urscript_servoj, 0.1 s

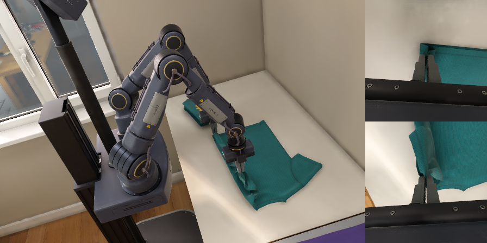R joints -34 50 -41 110 20 32 77, 438 -179 132, 1 0 -100, 100 0 1, 3. L joints -19 56 -26 110 4 18 90, 427 184 54, 0 0 -100, 100 0 0, 4. Torso joints 595. Base. Camera 227 -988 1048, 4 80 -60, 96 -20 -20
servoj([-0.5940, 0.8673, -0.7240, 1.9126, 0.3488, 0.5506, 1.3361]) # right
rq_move(249) # right
servoj([-0.3269, 0.9762, -0.4547, 1.9170, 0.0666, 0.3144, 1.5659]) # left
rq_move(247) # left
set_torso([0.595])
set_base([0.000, 0.000, 0.0000])

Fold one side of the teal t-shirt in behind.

servoj([-0.6348, 0.8122, -0.7368, 2.0363, 0.3453, 0.4889, 1.3314]) # right
rq_move(255) # right
servoj([-0.3299, 0.9688, -0.4550, 1.9546, 0.0684, 0.2851, 1.5633]) # left
rq_move(255) # left
set_base([0.000, 0.000, 0.0004])
